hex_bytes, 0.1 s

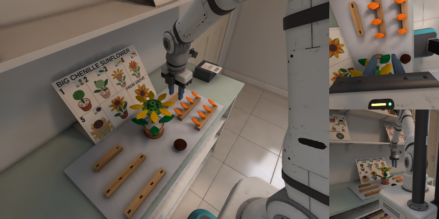R 54 444 528, 6 100 5, 74 0 -68, 37. Base. Camera 644, 1 71 70, 100 -2 0

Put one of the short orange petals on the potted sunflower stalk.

8387FC8528257EF623AAF800800800
